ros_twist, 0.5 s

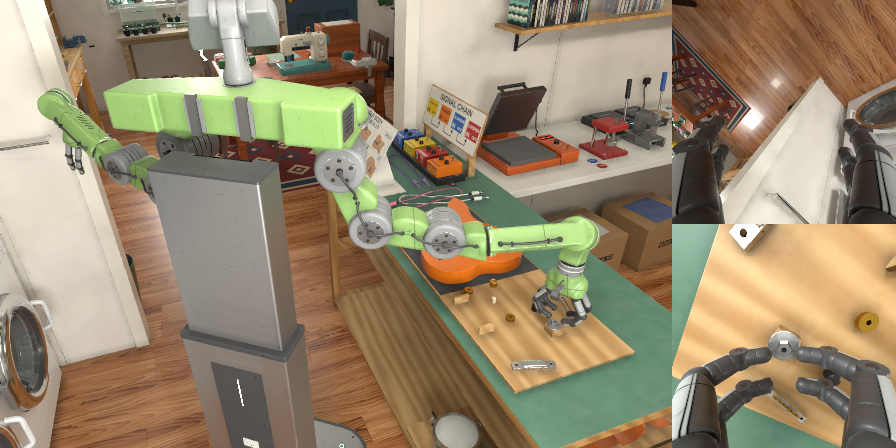R 221 -715 51, -1 1 -100, 35 94 0, 22, tips 19 -19 130, 18 19 131, -18 20 130, -18 -20 131. L 332 790 305, 49 23 -84, -87 19 -45, 126, tips 18 74 147, 18 -74 147, -18 -74 147, -18 74 147. Base. Camera -885 -552 966, 79 31 -52, 33 -94 -5

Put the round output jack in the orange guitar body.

right_twist: {linear: {x: 0.000, y: 0.000, z: -0.020}, angular: {x: 0.00, y: 0.00, z: 0.00}}
right_gripper: {position: 0.018}
right_thumb: {thumb_x: 0.000, thumb_y: 0.008, thumb_z: 0.000}
right_index: {index_x: 0.000, index_y: -0.006, index_z: 0.000}
right_middle: {middle_x: 0.000, middle_y: -0.006, middle_z: 0.000}
right_ring: {ring_x: 0.000, ring_y: 0.006, ring_z: 0.000}
left_twist: {linear: {x: 0.000, y: 0.000, z: 0.000}, angular: {x: 0.00, y: 0.00, z: 0.00}}
left_gripper: {position: 0.126}
left_thumb: {thumb_x: 0.000, thumb_y: 0.000, thumb_z: 0.000}
left_index: {index_x: 0.000, index_y: 0.000, index_z: 0.000}
left_middle: {middle_x: 0.000, middle_y: 0.000, middle_z: 0.000}
left_ring: {ring_x: 0.000, ring_y: 0.000, ring_z: 0.000}
cmd_vel: {linear: {x: 0.000, y: 0.000}, angular: {z: 0.000}}
